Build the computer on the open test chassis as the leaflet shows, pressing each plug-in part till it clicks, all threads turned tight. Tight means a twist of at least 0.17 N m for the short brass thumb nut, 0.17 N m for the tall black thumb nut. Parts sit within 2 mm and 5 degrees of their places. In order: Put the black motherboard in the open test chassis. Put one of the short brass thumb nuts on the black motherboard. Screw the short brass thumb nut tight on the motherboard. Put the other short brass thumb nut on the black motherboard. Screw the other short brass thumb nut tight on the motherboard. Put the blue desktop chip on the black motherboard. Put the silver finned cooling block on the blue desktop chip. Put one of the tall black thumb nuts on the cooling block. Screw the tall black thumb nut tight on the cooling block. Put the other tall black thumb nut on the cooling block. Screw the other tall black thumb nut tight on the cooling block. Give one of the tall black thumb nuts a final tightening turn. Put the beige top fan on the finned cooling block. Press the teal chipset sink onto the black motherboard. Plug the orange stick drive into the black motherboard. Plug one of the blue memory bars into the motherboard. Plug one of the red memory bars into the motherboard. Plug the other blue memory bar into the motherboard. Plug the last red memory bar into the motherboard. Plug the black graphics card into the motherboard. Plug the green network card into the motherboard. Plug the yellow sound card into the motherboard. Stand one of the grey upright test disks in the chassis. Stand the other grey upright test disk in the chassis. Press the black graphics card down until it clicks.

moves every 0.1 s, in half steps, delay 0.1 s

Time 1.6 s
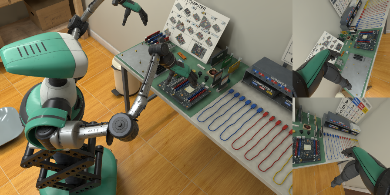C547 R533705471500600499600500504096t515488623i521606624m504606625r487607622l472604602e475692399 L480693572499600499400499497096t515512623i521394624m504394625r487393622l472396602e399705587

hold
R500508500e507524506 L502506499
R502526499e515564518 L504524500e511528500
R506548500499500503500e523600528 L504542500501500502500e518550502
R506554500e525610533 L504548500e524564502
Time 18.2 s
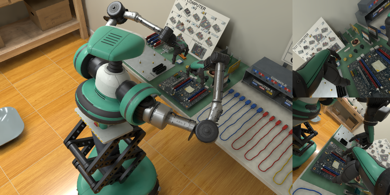C547 R557735501500600500435500576050t515501624i516589624m506544574r490540567l478539560e556722412 L542734544500600500424500435047t515499624i515416619m506456574r490459566l479461560e459686585

R504596500t501512483i501489486 L503596501t500488484i501508492e515530507
R504592500t501509487i501490493 L502592499t500490487i500503498e517528504
R502578499t500507493i500497498 L502578499t500496497i501503499
R500560500i500496500 L502560499t500492500i501510497m500500498r500500498l500500498
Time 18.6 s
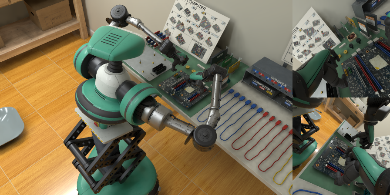C547 R558754502499600500435500576028t517516608i517574608m506544574r490540567l478539560e553724407 L542754544500600500424500436028t516484608i516425608m506456574r490459566l479461560e462692586

R498542501t500504499 L500542500t500498498i500501500m500500501r499500500l501500500
R500524500t500502499i500498499r500500499 L498526501m500500501
R500512500t501509498i502491497m500500498r500500497l501501498 L498512501m500500501r500500501l500500501
Rt500502500i500499500m501500500r500500499l501500500 Lt501499499
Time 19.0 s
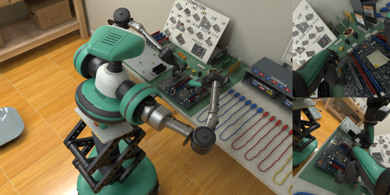C547 R558762502500600500435499576021t516521606i517570606m506544574r490540566l479539559e552725406 L542762544500600500424500436024t516481607i517427607m506456574r490460566l479461560e463695587

Rt501505499i501495499m500500499r500500499l500500499
Rt500498501i499505502m500500501r500500501l500500501
hold
Ri499504501
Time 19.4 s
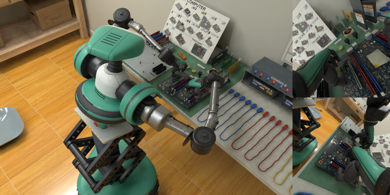C547 R558762502500600500435499576017t517524606i517569607m506544574r490540565l479539559e552725406 L542762544500600500424500435023t517479606i516427607m506456574r490460566l479461560e463695587

hold
hold
R500502500 L499502498
R500508500498498501500 L499506498
R500514500 L499514498
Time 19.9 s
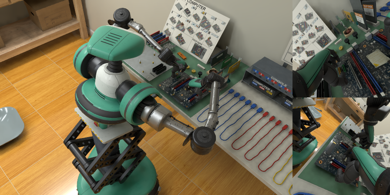C547 R558763502500600500435500576020t517523606i517571608m506544574r490540566l479539559e553725406 L542763544500600500424500435023t517479606i516427607m506456574r490460566l479461560e464695587

R500516500 L497518499499500503500
R497516499 L497520499
R497516499 L500518500
R500514500 L500514500
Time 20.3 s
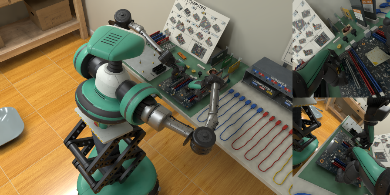C547 R557766501499600500435500576020t517523606i517571608m506544574r490540566l479539559e553726406 L542766544499600500424499435023t517479606i516427607m506456574r490460566l479461560e465697587

R500510500 L500508500
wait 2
R500500500
Rt501505500i501495500 Lt500495500i500505500
L500500500
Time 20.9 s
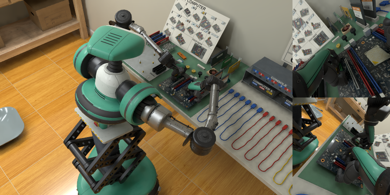C547 R557768502499600500435500576020t517523606i517571608m506544574r490540566l479539559e552726406 L542768544499600500424499435023t517479606i517427607m506456574r490460566l479461560e465698587

Ri501495500
Rt500502500i500495500 Li501505500
Ri499500500 Lt501499500
Rt500502500i500501500 Lt501498500i500499500
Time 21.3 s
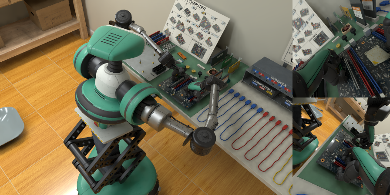C547 R557768502499600500435500576012t517528607i517566608m506544574r490540566l479539559e552726406 L542768544499600500424499435015t517474606i517432608m506456574r490460566l479461560e465698587

Rt500503500 Lt501497500i500498500
Rt500504500 Lt500498500
Lt500494498i501509497m500500499r500500499l500500499
Rt500502498i500496498 Lt501486494i503517492m500500497r500500497l501500497
Rt501510495i502488495m500500498r500500498l500500498 Lt502480490i504521488
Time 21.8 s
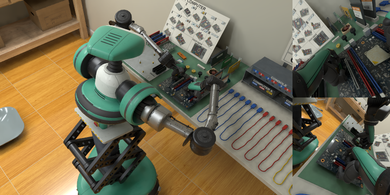C547 R557768501499600500435500576010t517531607i518567608m506544574r490540566l479539559e552726406 L542768544499600500424499435012t517472606i517433607m506456574r490460566l478461559e465698587

Rt502518490i503482490m500500497r500500497 Li504521489m500500497r500500497l501499497
Rt503520489i504481489m500500497l501500497 Lt502479490m500500497r500500497l501500497
Rt503521488i504480489m500500497r500500497 Lm500500497r500500497l500500498
Rm500500497r500500497l501501498 Li504521488m500500497r500500497l500500498
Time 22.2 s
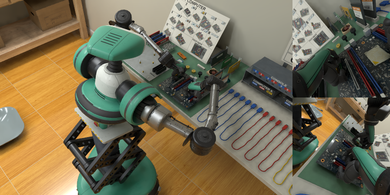C547 R557768501499600500435500576009t517531606i517565607m506544571r490540563l479539557e552726406 L542768544499600500424499435012t517472607i518433608m506456570r490460562l479460555e465698587

Rm500500497l501501498
Rm500500497r500500497l500500498 Lt502478489m500500497r500499497l500499498
R497496499m500500497l500500498 L498498501
R497490499 L498492501m500500497r500499498l500499498
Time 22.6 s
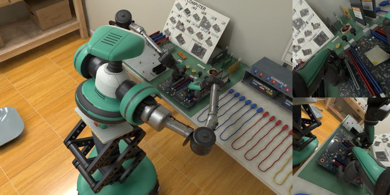C547 R558768502499600500435500576008t518531607i519565608m506544567r490540560l479540554e553726406 L542767544499600499424499436012t517472607i517433608m506456566r490459559l479460553e465698587

R497476499m500500497r500501498l500501498 L498478501e497484497
R499460498 L500460500m500499498r499499498
R495448504 L496448506
R487440516m500501499r500501498l500501499 L487438516
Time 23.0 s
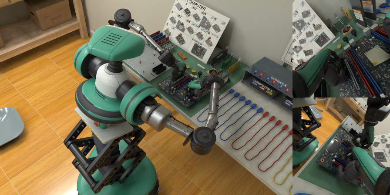C547 R557762502499600500435500576008t518532607i519566608m506544564r490541558l478541552e553725407 L542762544499600499423499436013t517472607i517434608m506456564r490458557l478459552e463695587

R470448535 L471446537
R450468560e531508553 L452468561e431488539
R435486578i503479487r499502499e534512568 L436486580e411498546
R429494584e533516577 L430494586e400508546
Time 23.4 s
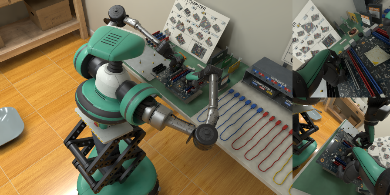C547 R550754510499600499435500576009t518532607i519566608m506545563r490542556l478542551e559727417 L535754552499600500424499436013t517472607i517434608m506455563r490458556l478459551e450692594

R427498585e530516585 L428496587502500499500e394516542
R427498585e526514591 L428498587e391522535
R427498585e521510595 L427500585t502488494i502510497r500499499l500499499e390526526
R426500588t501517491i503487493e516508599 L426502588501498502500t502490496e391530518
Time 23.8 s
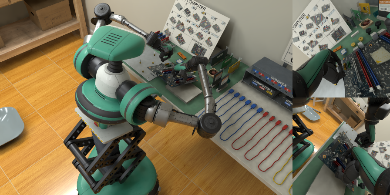C547 R536753527500600499435501576000t520541601i520553602m506545563r490543556l478542551e564730435 L521753570500600500423500436000t518459601i520447601m506455563r490458556l478459551e427697602

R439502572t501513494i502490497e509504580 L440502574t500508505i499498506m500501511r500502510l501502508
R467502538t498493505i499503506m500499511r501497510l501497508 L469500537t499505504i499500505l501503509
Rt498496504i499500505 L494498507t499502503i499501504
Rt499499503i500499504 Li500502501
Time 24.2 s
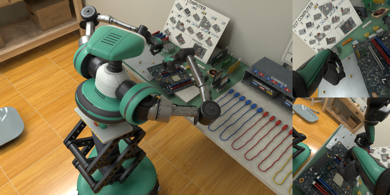C547 R526754539500600499435501576000t518539605i519554607m506543571r490540563l479539557e565730446 L511754582499600499424499435000t517463607i519447608m506457573r490460565l479461559e415700603

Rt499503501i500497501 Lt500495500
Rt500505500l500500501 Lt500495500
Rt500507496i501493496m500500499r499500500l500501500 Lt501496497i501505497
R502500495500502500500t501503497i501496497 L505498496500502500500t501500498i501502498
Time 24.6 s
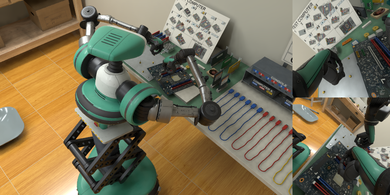C547 R526754539500600499435501576000t517541607i519553609m506544574r490540566l479539559e565730446 L511753582499600500424499435000t517459607i519448608m506456574r490460566l479461560e415700603

R508500486501504502500t500493499i499506498m499500500 L513498489501504502500t500508500i499492500
R516498475503510503500t499484500i498516499m500500501l500499500 L528496479503510501500t499516501i497481500
R524498461503516503500t499484501i498519500r500500501 L546492468503514503500t499517502i497480501
R533500445504522505500t499488502i498513501m500500501 L562490455506520504500t499513500i498486500
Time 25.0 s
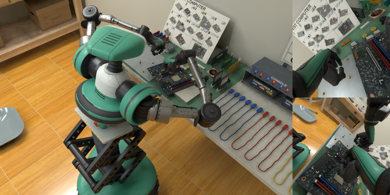C547 R528754536499600501439499579007t517531606i518562607m506544574r490540566l478539559e565730438 L515753579498600501421499439009t517470607i518436608m506456574r490460566l479461560e422698602

R539502434507526506500t500494500 L573490445506524504500e587472482
R534516442506522504500 L566502449505522502500
R521532464503514503500 L547522465503516501500
R508538486 L522534483503508501500
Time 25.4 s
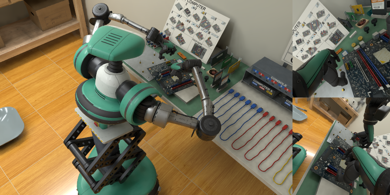C547 R536757524495600505453493588020t517523606i517571608m506544574r490540566l478539559e560730420 L529754568495600505412498452023t516480607i516426608m506456574r490460566l479461560e437695599

R503530497500502500500 L507532497500504500500
R500516500 L500520500
hold
hold
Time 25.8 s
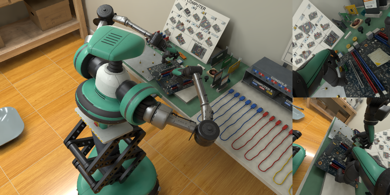C547 R536761524495600506454493588020t517523606i517571608m506544574r490540566l478539559e559730419 L530758568495600505411498454023t516480606i516426608m506456574r490460566l479461560e439697600

R500500500
hold
R500500500
hold
hold
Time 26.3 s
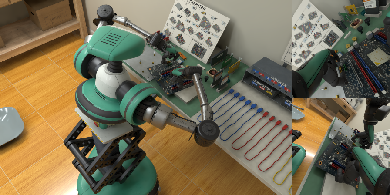C547 R536761523495600506453493588020t517523606i517571608m506544574r490540566l478539559e559730419 L530758568495600505411498454023t516480606i516426608m506456574r490460566l479461560e439697600

R500502500 L500502500
R500506500 L500508500
R500514500498500501500 L501514497
R501518497 L501518497498500501500
R501520497498498501500 L501520497
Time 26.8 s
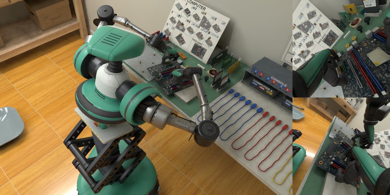C547 R536764523495600505453493588020t517523606i517571608m506544574r490540566l478539559e559731419 L530761568495600505411498454023t516480606i516426608m506456574r490460566l479461560e440698600

R499518498 L499520498
R500514500 L499516498
R500508500 L500510500
R500504500
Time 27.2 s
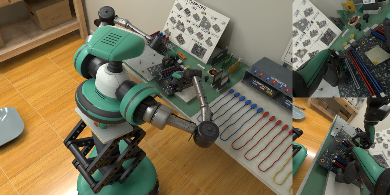C547 R536767523495600504453494588020t517523606i517571608m506544574r490540566l478539559e559732418 L531764567495600505411497454023t516480606i516426608m506456574r490460566l479461560e440700600

hold
hold
Rt500502500i500497500 Lt500497500i500503500
Rt501505500i501495500 Lt501495500i501505500
Ri501495500 Li501505500
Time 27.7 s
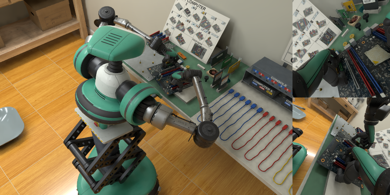C547 R536767523495600504453494588015t517525606i517568608m506544574r490540566l478539559e559732418 L531764568495600505411497454018t517476607i517430608m506456574r490460566l479461560e440700600

Ri500495500 Li501505500
Rt500502500i500495500 Lt500498500i500505500
Ri500500499 Li499500500
Rt500502500i500501499 Li500498500
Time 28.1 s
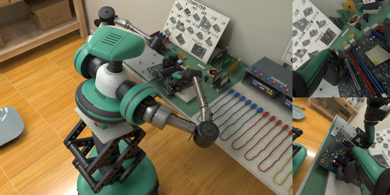C547 R536767523495600504453494588011t518529606i517566607m506544574r490540566l478539559e559732418 L531764567495600505411497454015t517474607i517432608m506456574r490460566l479461560e440700600

Rt500503500 Lt500494497i501508496m500500499r500500499l500500499
Rt500502499i501496499r500500499 L500500500t501486494i503517492m500500497r500500497l501500497
Rt501510495i502488495m500500497r500500497l501501498 Lt502480491i504521488
Rt502518491i504481491 Li504520489m500500497r500500497l501499497
Rt502520490i504481489m500500497r500500497l501501497 Lt502478490i504522488m500500497r500500497l501500497
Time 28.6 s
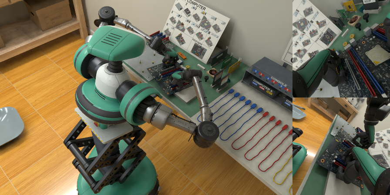C547 R536767523495600504453494588010t518529606i518564607m506544572r490540564l479539558e559732418 L531764568495600505412497453013t518473606i520434607m506456571r490460563l479461557e440700600

Rt502522489i504480489m500500497r500500497 Lm500500497
Rm500500497l501500498 Lm500500497r500500497l500500498
Ri504479488m500500497r500500497l500500498 Lm500500497r500499497l500500498
Rt502522488m500500497l500500498
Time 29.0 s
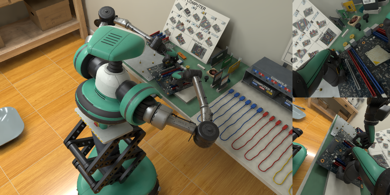C547 R536767523495600504453494588009t518530607i518564608m506544568r490540561l479540555e559732418 L531764567495600505411497454013t517473607i518434608m506456567r490460559l479461554e440700600

Lm500500497r500499498l500499498
Rm500500497r500501497l500501498
R498496501 L498498501
R498490501i503479487m500500497l500501498 L498492501m500499498r500499499l500499499
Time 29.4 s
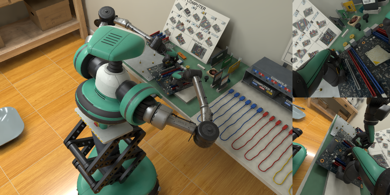C547 R536767523495600504453494588009t519530607i519564608m506544565r490541558l478541552e559732418 L531764567494600504411497454013t517473607i518435608m506456564r490459557l479460552e440700600

R498480501 L498480501e494484496
R497468503m500501498r500501499l500501499 L495468504
R488464513499496498500 L485464512499496498500r500499499l500499499
R480464527499494498500e516494543 L471468526499492498500
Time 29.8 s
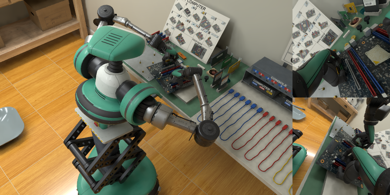C547 R535762524495600504452494588009t517530607i518564609m506544563r490541557l478542551e560732421 L529759568495600504412497453013t517473607i518435608m506455563r490458557l478459551e438697600

R471472543497492499500t503522487r500501499e521498561 L457478540499490496500
R466484551497488497500e521504573 L448492549497488497500
R463492555497488497500e518508581 L443500552497488497500
R462494553499488496500e513506579 L443500552497488499500
